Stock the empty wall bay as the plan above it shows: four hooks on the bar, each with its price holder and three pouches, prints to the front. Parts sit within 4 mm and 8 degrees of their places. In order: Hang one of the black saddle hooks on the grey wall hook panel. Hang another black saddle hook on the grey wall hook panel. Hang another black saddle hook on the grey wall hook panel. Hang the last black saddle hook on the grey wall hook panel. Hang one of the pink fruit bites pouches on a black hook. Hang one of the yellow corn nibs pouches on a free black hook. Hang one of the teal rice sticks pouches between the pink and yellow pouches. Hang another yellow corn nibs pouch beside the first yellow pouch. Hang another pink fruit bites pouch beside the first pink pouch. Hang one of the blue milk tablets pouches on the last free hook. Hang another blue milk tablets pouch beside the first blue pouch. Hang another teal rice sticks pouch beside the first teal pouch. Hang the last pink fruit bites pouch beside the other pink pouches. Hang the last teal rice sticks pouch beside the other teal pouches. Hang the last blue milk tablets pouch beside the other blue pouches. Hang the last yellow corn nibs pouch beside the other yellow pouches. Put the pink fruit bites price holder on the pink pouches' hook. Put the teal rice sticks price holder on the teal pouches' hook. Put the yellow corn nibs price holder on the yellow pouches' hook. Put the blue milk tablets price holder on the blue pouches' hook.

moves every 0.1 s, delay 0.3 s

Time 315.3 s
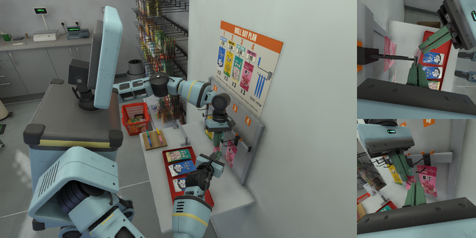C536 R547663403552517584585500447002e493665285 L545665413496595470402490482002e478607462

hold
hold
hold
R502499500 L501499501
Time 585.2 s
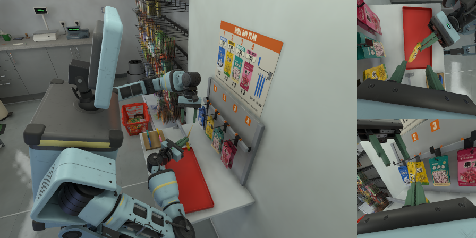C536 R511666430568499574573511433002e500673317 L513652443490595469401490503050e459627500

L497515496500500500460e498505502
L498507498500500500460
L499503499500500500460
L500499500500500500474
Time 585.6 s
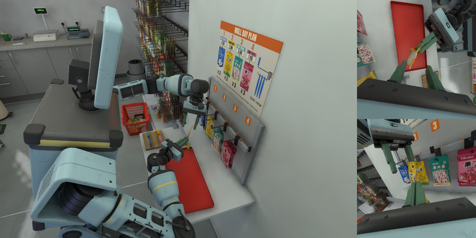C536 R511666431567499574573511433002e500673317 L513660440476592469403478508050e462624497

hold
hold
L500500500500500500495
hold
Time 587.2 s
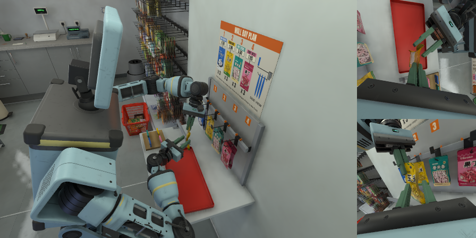C536 R510666430568498574573511433030e499673316 L513662441477592469403477506002e462625498

R487498527501488494500 L508506532506473499500
R492497539501489494500 L511507532505472498500
R495497544501492495500 L514507528504472498500
R498497545502494496500e504497538 L516506522503474498500
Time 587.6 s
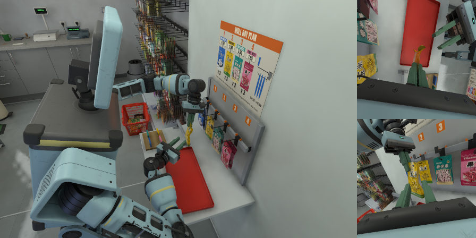C536 R504666429560496580580508440030e499672313 L515663450486595471404479479002e456625503

R499497543502495497500 L516504516503478498500
R500498534501496497500 L513502511502484498500
R500498523 L510501506501490499500
R500499511 L505501503500495499500
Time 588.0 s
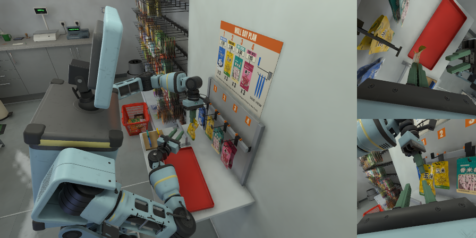C536 R501664447549490587587502451030e501672326 L520666462499596474421484442002e451625508

hold
hold
hold
hold
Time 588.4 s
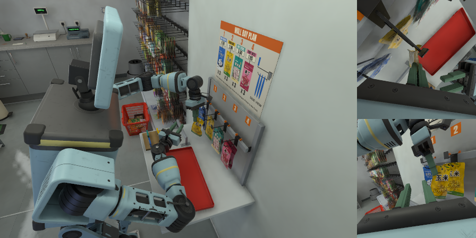C536 R501664458545488588589500454030e501671336 L524667465505597476431486429002e451625508

hold
hold
hold
hold
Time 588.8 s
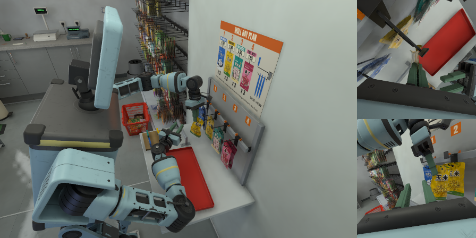C536 R501664458545488588589500454030e501671336 L524667465506597476431486429002e451625508

L503498498500502501500
L506495496499505502500
L510492494497509503500e514493487
L512490494497512503500
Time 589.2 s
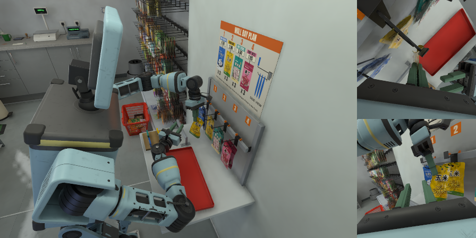C536 R501664458545488588589500454030e501671336 L524667465506597476431486429002e451625508

L513490495497511503500
L511492496498508502500
L508496498499505501500
L505498500
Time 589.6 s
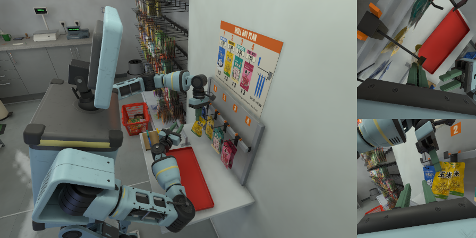C536 R501664458545488588589500454030e501671336 L528664464499596472424481438002e457623503

hold
L501500501
hold
hold
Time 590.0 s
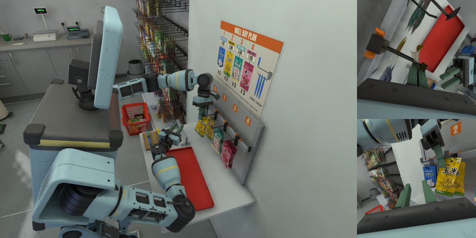C536 R501664458545488588589500454030e501671336 L532662463494595471419478445002e461621498

hold
hold
hold
hold
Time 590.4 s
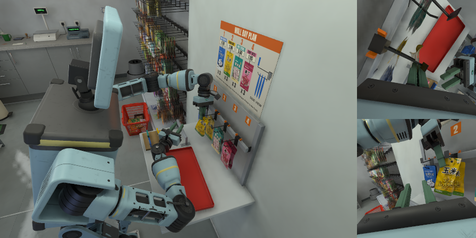C536 R501664458545488588589500454030e501671336 L532662463495595471420479445002e462621498

hold
hold
L498500500
L496501501
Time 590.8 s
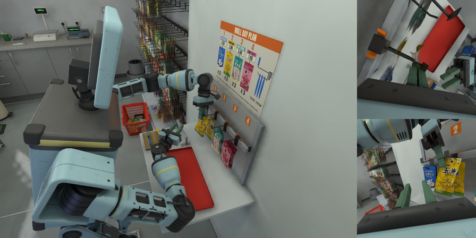C536 R501664458545488588589500454030e501671336 L532662463495595471419479445002e462621498

L495502502
L496502502
L497502503
L498502503
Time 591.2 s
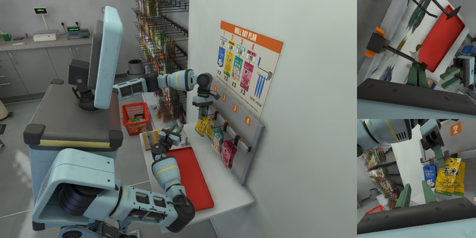C536 R501664458545488588589500454030e501671336 L531662463495596471419479445002e461621499

hold
hold
L499500500
hold
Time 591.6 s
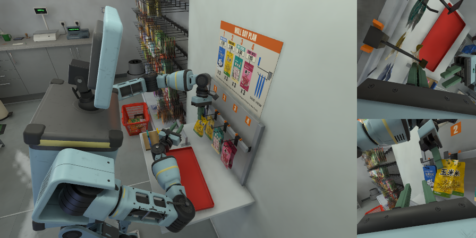C536 R501664458545488588589500454030e501671336 L530663464495595471420479445002e460622500

hold
hold
hold
hold
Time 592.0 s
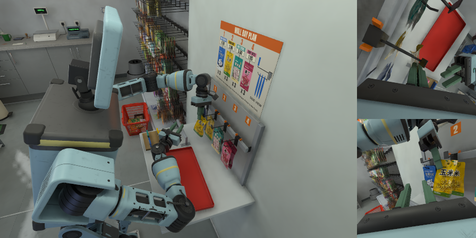C536 R501664458545488588589500454030e501671336 L530663464495595471419479445002e459622500

L502501501
L503502502
L503503502
L503502503
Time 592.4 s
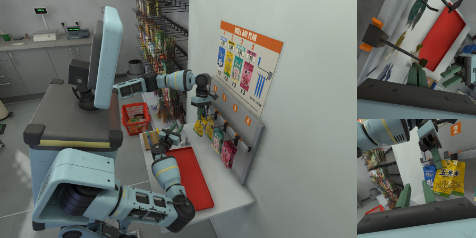C536 R501664458545488588589500454030e501671336 L530663464495595471419479445002e459622500

L504502502
L504502502
L504503502
L504503502
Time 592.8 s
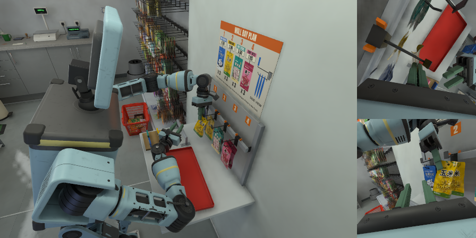C536 R501664458545488588589500454030e501671336 L531664465495595471420478445002e460622500

L504502501
L504502501
L502501500
hold
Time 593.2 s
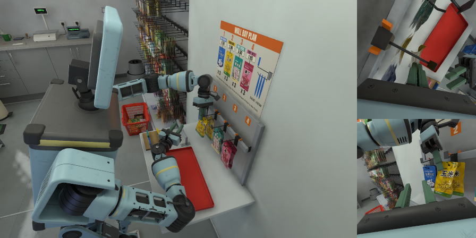C536 R501664458545488588589500454030e501671336 L533665466494595471419478445002e461623498

hold
hold
hold
hold
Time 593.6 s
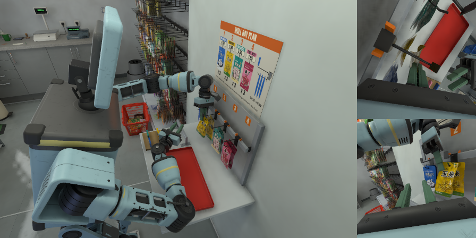C536 R501664458545488588589500454030e501671336 L534665466495595471419478445002e462623498

hold
hold
R504500492500503500500 L502501501500502497500
R509500482499507500500 L505502502501504494500
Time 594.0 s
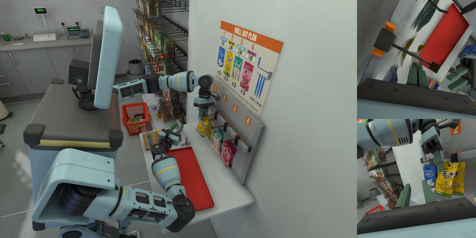C536 R501664458545488588589500454030e501671336 L534665466495595471419478445002e462623498

R515500470498512501500 L508504503502507490500
R519500461498516502500 L510504503503509488500
R521500456498518502500 L511503504503509488500
R523499456498519502500e497504480 L511502504503509490500
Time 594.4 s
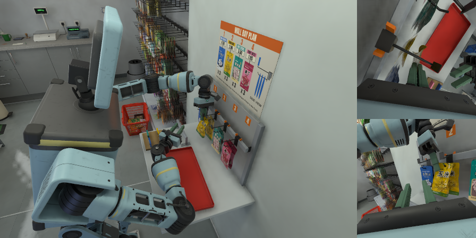C536 R503664454550489586587500450030e501671333 L535666467498596471417482447002e461623498

R525500458498518502500e498501482 L509501503502507493500
R527499461498517501484e499501484 L507501502501505495510
R531498466499516501500e500499487 L503501501501503497506
R535498472499514502500 L499500500500501499507
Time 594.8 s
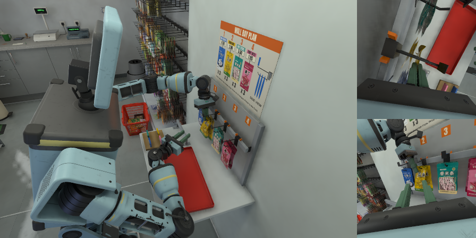C536 R512664436570493571571500430030e499674324 L539667468510596475409499458002e459624500

R537496475499513502500 L498499499
R538497476499513502500 L497501499500499500507
R537497476500513501500 L497500499
R535497477499512501500 L497499500500500500500
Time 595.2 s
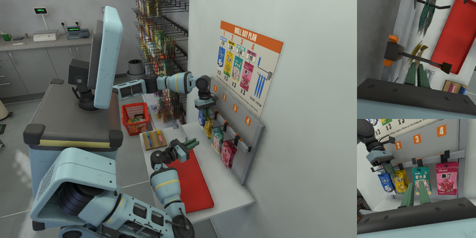C536 R525663422584496554554500416014e500673318 L540667469514596475407504463010e459625501

R527498482499510501500 L497496501
R519498488500507501500 L498491502
R509499494 L498485503
R503499498500501500500 L497481504e498488503
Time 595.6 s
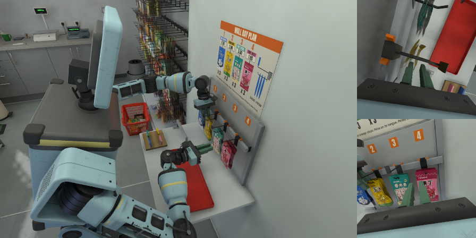C536 R541662412593499537537500407014e501671315 L539667468514596476407504462017e458625502

L497483504
L498488503
L499494502
hold
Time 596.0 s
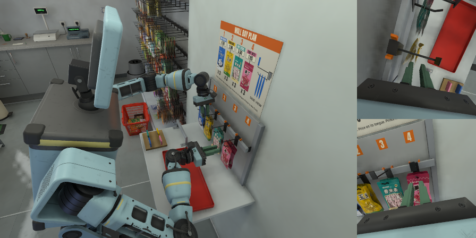C536 R546662408595500531531500405014e502670314 L538663470514596475407504462017e457622503

hold
hold
hold
hold
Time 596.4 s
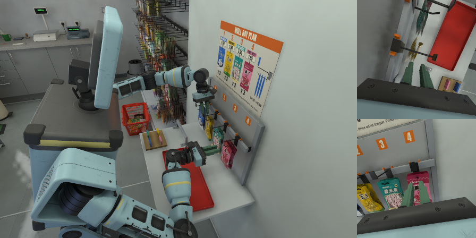C536 R546662408595500531531500405014e502670314 L538658471514596475407504462017e457620503

hold
hold
hold
hold
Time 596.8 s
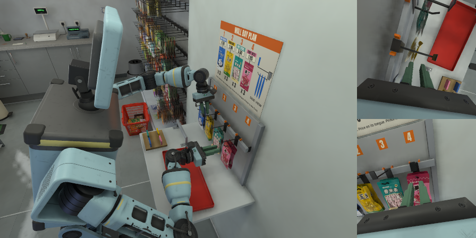C536 R546662408595500531531500405014e502670315 L538658471514596475407504462017e457620503

hold
hold
hold
hold
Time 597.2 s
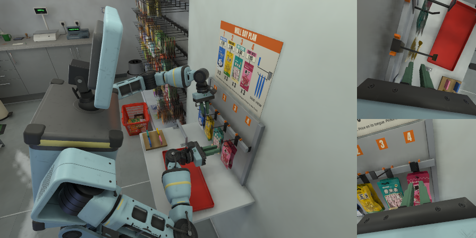C536 R546662408595500531531500405014e502670314 L538658471514596475407504462017e457620503

hold
hold
hold
hold
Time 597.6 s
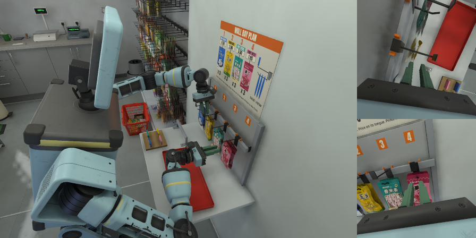C536 R546662408595500531531500405014e502670314 L538658471514596475407504462017e457620503

R504500501500502500500 L503499500501501498523
R508500502500504500500 L505498500502503495500
R514500504500506500500 L507498500503505492500
R518500506500507500500 L508500501503505491500
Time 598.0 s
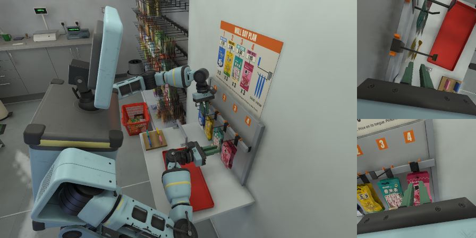C536 R546662408595500531531500405014e502670314 L538658471514596476407504462018e457620503

R518500506500507500500e504496519 L507504500502503494500
R515499505500506500500 L504508500501501497500
R511499503500504500500 L502511500
R508501502 L500512500
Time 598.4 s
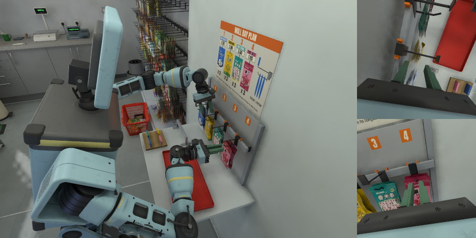C536 R553662411598500522522500402014e502670320 L541658471523595478406515469040e456620504

R506500502 L500509500
R506500502 L500506500
R505500501
R505500501 L499501500
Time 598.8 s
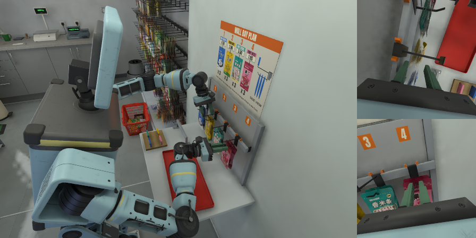C536 R557662412599500517517500401014e503669325 L541663471524595479406517469040e456623504

R504500501 L498500499
R503500501 L497500499
R501500501500498500500
R499500500500496500500 L498500500
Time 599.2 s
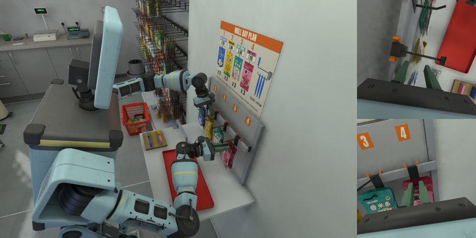C536 R559661413599500517517500401014e504668326 L541664471524595479406517469040e455624504

R497500499500493500500 L499499500
R497500499500491500500 L501496500
R499500499500492500500 L502490500
R501500500500494500500 L501485500
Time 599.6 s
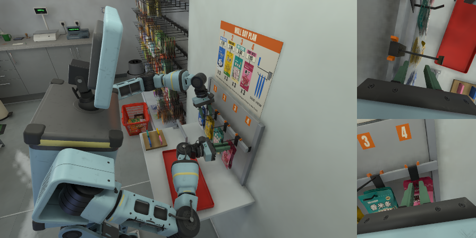C536 R560661413598500521521500402014e504668324 L540664471524595479406517469040e455624505

R502500501500496500500 L501484500
L500487500
R498500499 L500493500
R494500498500501500500
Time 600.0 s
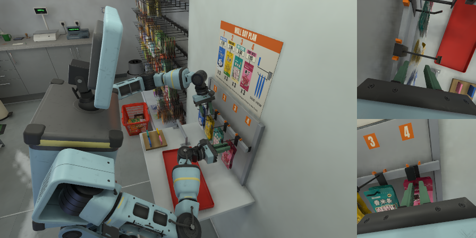C536 R559661413595500531531500405014e504667318 L541659471524595479406517469040e455622505

R486500495
R477499493500501500500
R472497491499501502500
R470492491499501504500
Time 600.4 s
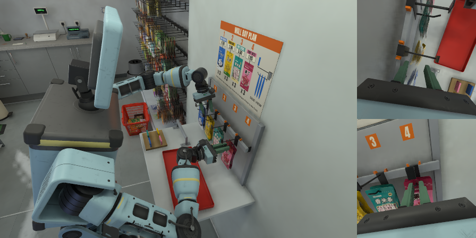C536 R558662412595500532532500405014e504667317 L541656471524595479406517469040e456620504

R476481493497500510500e505492501
R484471495495500516500
R493464498494501521500
R500464500493501524500
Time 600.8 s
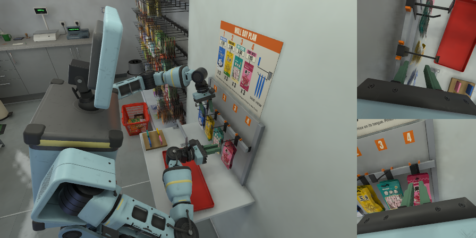C536 R547660409595503531531500405014e502669315 L541656471524595479406517469040e456620504

R508467503492500526500
R514474505492500527500
R518485506492500527500
R519497506492500527500
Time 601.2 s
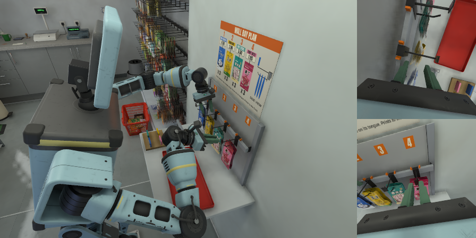C536 R544644407588537528530500405014e509660322 L541656471524595479406517469040e456620504

R518512506492500527500
R514522506493500525500e504481514
R509524504494500519500e505483504
R505519501496500513500e504487499
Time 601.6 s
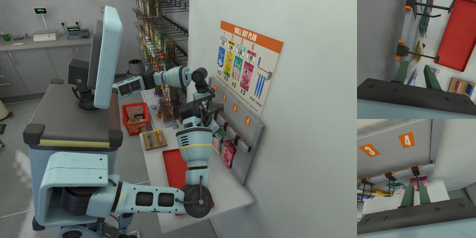C536 R550639409569568522531500405014e514647334 L541656471524595479406517469040e456620504

R502512500e502495498
hold
R500501500500500500500
hold
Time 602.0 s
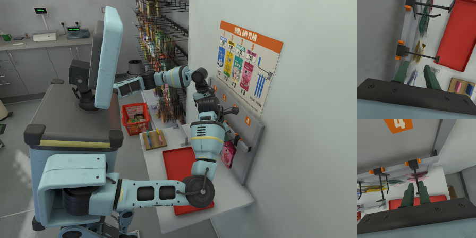C536 R555649411546588514531500405014e515641338 L541657471524595479406517469040e456621504

R500500500
R499499500500500500540
R499496503500500500540 L499495501
R498493508500500500538e501489505 L497489504
R498493517500500501500e501482511 L494485515
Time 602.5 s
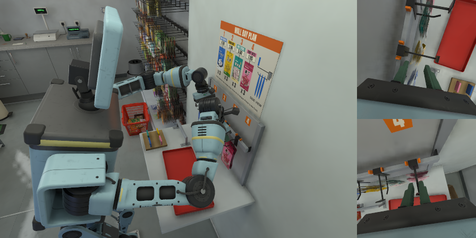C536 R555649411545588514531500405015e516640338 L541656471524595479406517469040e456621504

R498494526500500503500e499482522 L491487526
R498498534499500504500 L489493538500500500500e483495515
R499501537499500504500 L488499544
R499502537499500504500 L490504539
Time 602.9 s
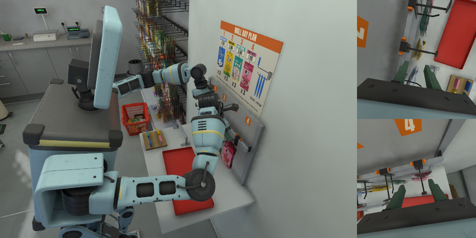C536 R554647416544589514531500405060e516636341 L539651475524595479406517469040e455618505

R499502535499500503500 L493510528
R500502527499500502500 L497513518
R500501518500500502500 L499515513
R500500509500500501500 L500516508
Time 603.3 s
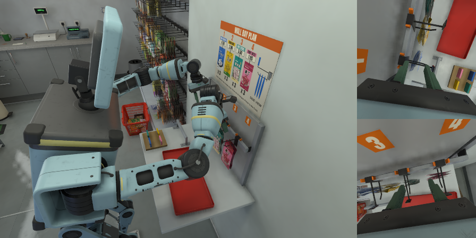C536 R553647432537592512531500405060e513629356 L534652491524595479406517469040e448618511

L500515505
L500515502
L501513500
L501510500
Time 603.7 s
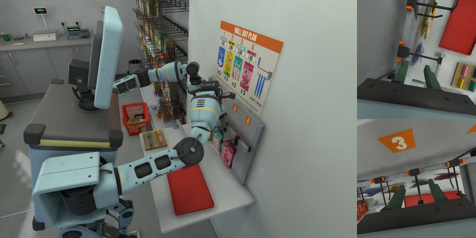C536 R553648439535593511531500405060e509625365 L534658496524595479406517469040e445621513

L500507500
L499504500
hold
L498500499
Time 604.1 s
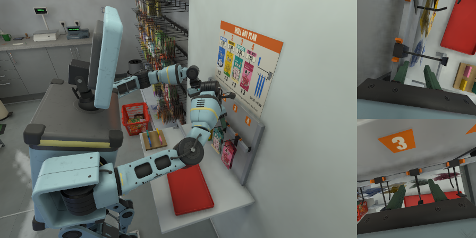C536 R553648439536593512531500405060e509625365 L534663497524595479406517469040e445624513

L497500499
L496500499
L497500499
L498500499
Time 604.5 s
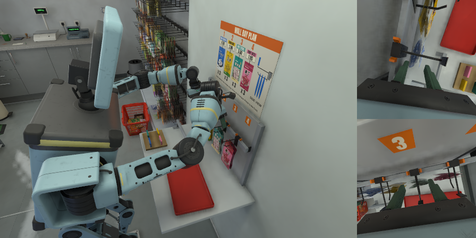C536 R553648439536593512531500405060e509625365 L533664496524595479406517469040e444624513

L498500499
L499498500
L501496500
L502490500
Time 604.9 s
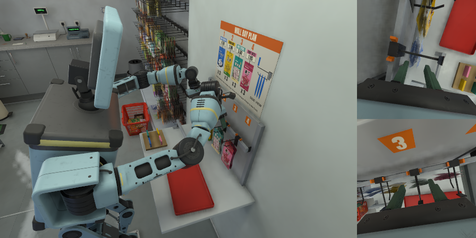C536 R553648439536593512531500405060e509625365 L532664496524595479406517469040e443624514

L501485500
L500484500e500489500
L500488500
L500493501
